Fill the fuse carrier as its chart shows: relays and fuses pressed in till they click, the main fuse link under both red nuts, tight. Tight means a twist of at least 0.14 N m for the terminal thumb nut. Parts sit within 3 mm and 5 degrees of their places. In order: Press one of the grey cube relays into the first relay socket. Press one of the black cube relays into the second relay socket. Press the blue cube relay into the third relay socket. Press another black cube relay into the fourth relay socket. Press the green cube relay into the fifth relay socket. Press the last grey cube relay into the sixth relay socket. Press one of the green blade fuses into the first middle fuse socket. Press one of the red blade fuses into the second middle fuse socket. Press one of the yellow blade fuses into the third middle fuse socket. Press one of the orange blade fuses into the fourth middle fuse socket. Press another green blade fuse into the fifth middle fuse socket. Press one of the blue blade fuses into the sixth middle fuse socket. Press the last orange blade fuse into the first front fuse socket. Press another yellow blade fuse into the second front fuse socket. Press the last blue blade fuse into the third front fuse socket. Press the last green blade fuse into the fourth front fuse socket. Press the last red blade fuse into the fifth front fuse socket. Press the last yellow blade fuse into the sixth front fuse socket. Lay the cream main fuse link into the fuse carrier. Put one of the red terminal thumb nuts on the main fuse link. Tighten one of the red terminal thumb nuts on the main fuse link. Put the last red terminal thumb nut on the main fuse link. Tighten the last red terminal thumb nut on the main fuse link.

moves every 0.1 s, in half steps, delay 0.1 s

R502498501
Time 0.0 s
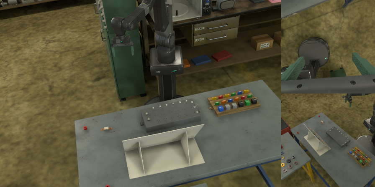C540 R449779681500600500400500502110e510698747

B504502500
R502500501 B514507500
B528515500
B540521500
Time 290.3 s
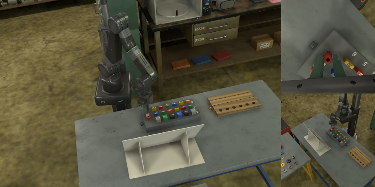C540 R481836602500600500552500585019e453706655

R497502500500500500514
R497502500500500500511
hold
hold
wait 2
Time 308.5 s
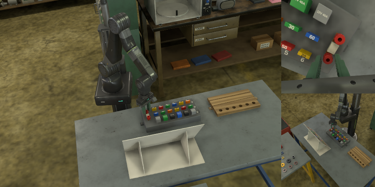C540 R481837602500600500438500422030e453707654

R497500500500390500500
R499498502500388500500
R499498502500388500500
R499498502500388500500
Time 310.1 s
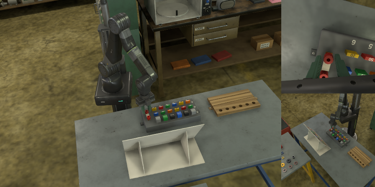C540 R481837602500600500586500551030e453707654

hold
hold
hold
hold
R497500500500508500500
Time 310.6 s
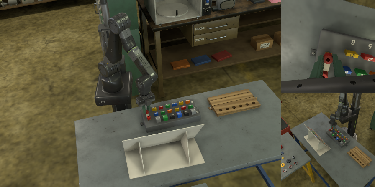C540 R481837602500600500586500551020e453707654

R497500500500546500500
R497500500498588499500
R497500500498608499500
R497500500500610500500
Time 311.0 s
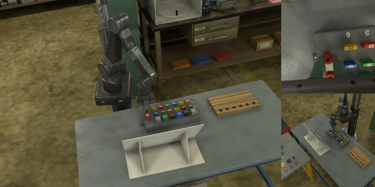C540 R481837602500600500598500520019e453707654

R497500500500612500500
R497500500500612500500
R497500500500612500500
R497498500500612500500
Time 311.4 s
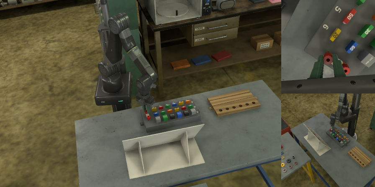C540 R481837602500600500575500433019e453707654

R497498500500610500500
R497498500500610500500
R497498500500612500500
R497498500500612500500
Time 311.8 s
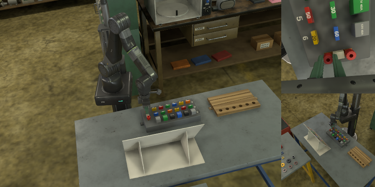C540 R481837602500600500502500400019e453707654

R497498500500612500500
R497498500500612500500
R497498500500612500500
R497498500500610500500
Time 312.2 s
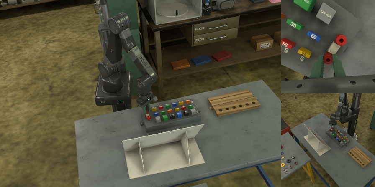C540 R481837602500600500427500431019e453707654

R497498500500610500500
R497498500500612500500
R497498500500612500500
R497498500500612500500
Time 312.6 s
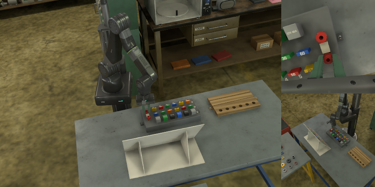C540 R481837602500600500400500497019e453707654

R497498500500612500500
R497498500500612500500
R497498500500610500500
R497498500500610500500
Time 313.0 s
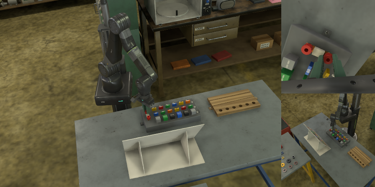C540 R481837602500600501438500578019e453707654

R497498500499612502500
R497498500499612502500
R497498500500612500500
R497498500498604499500
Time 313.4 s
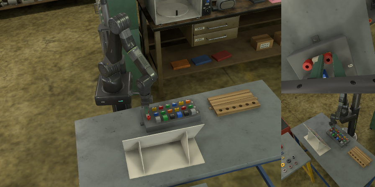C540 R481837602500600500515500599019e453707654

R497498500498566499500
hold
hold
hold
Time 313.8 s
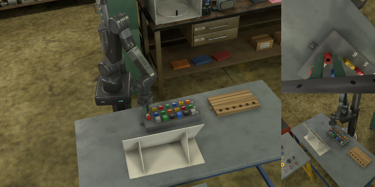C540 R481837602500600500552500585019e453707654

hold
R497498500500500500515
R497498500500500500511
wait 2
R497498500500492500500
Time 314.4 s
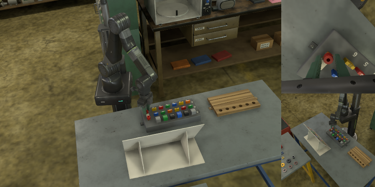C540 R481837602500600500552500585030e453707654

R499498502500454500500
R499498502500414500500
R499498502500392500500
R497500500500388500500
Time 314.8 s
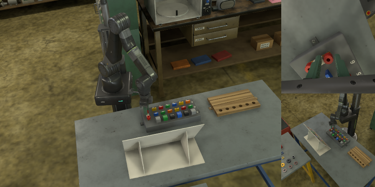C540 R481837602500600500522500598030e453707654

R497500500500388500500
R499498502500390500500
R499498502500390500500
R499498502500388500500
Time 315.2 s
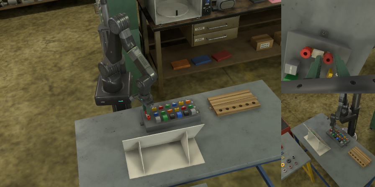C540 R481837602500600500435500576030e453707654

R497500500500388500500
R497500500500388500500
R497498500500390500500
R499498502500390500500
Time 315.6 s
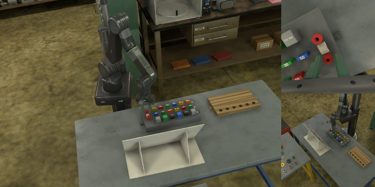C540 R481837602500600500400500503030e453707654

R499498502500388500500
R499500502500388500500
R497500500500388500500
R497498500500390500500
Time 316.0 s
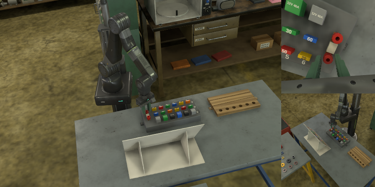C540 R481837602500600500430500429030e453707654

R499498502500390500500
R499498502500388500500
R499500502500388500500
R497500500500388500500
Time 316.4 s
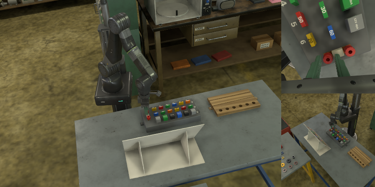C540 R481837602500600500505500400030e453707654

R497498500500388500500
R497498500500390500500
R499498502500390500500
R499500502500388500500
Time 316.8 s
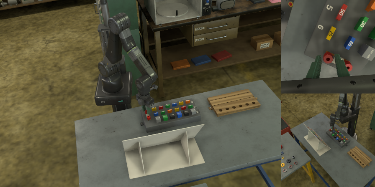C540 R481837602500600500577500436030e453707654

R499500502500388500500
R499498502498388499500
R497498500498390499500
R497498500500396500500
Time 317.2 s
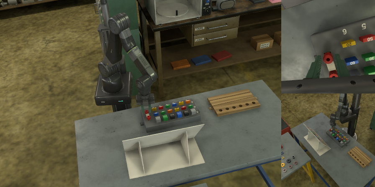C540 R481837602500600500599500514030e453707654

R497500500500434500500
R499500502500476500500
hold
R499498502500500500469
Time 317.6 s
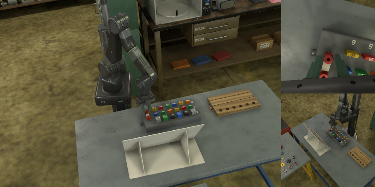C540 R481837602500600500586500551030e453707654

hold
hold
hold
hold
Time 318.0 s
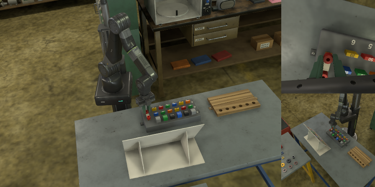C540 R481837602500600500586500551020e453707654

hold
R497498500500508500500
R497498500500548500500
R497498500500588500500
R497498500500608500500
R497498500500612500500
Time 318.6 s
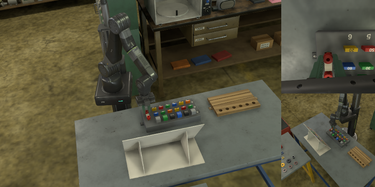C540 R481837602500600500598500520020e453707654

R497498500500612500500
R497498500500612500500
R497498500500612500500
R497498500500612500500
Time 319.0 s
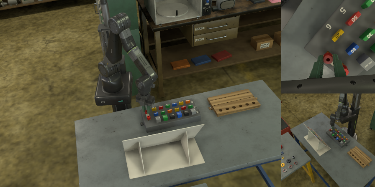C540 R481837602500600500581500441020e453707654

R497498500500612500500
R497498500500612500500
R497498500500612500500
R497498500500610500500
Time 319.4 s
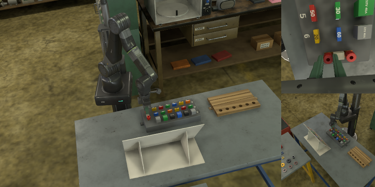C540 R481837602500600500511500401020e453707654

R497498500500610500500
R497498500500612500500
R497498500499612502500
R497498500500612500500
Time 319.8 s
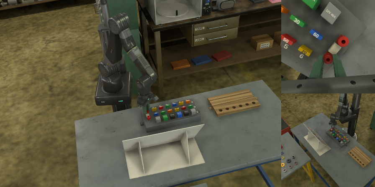C540 R481837602500600500434500425020e453707654

R497498500500612500500
R497498500500612500500
R497498500500612500500
R497498500500612500500
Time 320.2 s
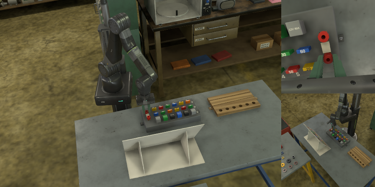C540 R481837602500600500400500498020e453707654

R497498500500612500500
R497496500500612500500
R497496500500612500500
R497498500500606500500
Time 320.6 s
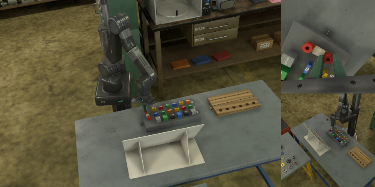C540 R481837602500600500431500572020e453707654

R497498500500566500500
R499498502500526500500
hold
hold
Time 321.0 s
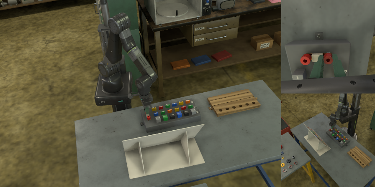C540 R481837602500600500474499596019e453707654

R500498500500502500516
hold
hold
hold
hold
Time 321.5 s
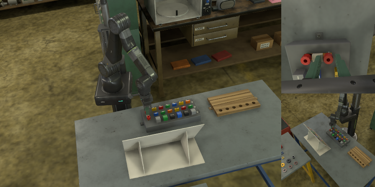C540 R481837602500600500475499597035e453707654

hold
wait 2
R496478502498500499524
R499454502
R505430503
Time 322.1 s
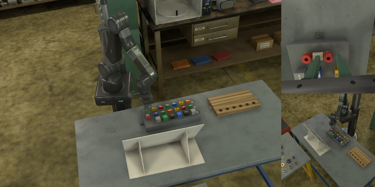C540 R481834602500600500475500597035e452706655

R514420508500502500500
R525418513
R536420515502502501500
R543424518502502501500
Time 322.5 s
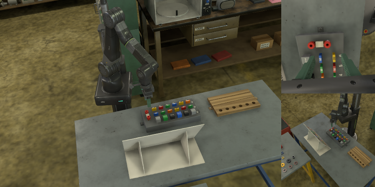C540 R486817604500600500476500597059e445702664

R546430518500502500500
R540444516500502500500
R529460511500502500500
R513480506
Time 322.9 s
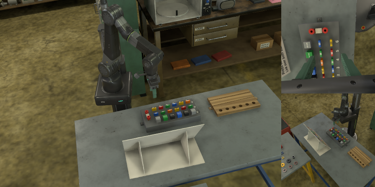C540 R495804607500600500478500597059e443700669

R503492502
hold
hold
hold
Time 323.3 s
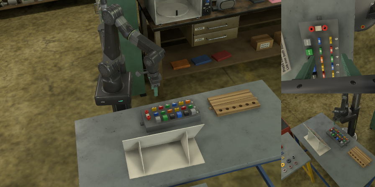C540 R496802607499600500478500597059e443700670

hold
hold
hold
hold
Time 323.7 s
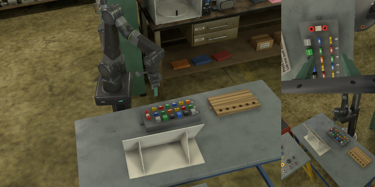C540 R496802607500600500478500597059e443700670

hold
hold
hold
hold
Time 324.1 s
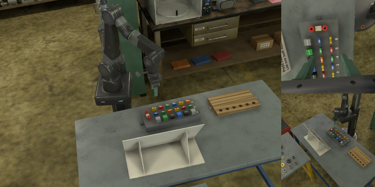C540 R496802607500600500478500597059e443700670

done
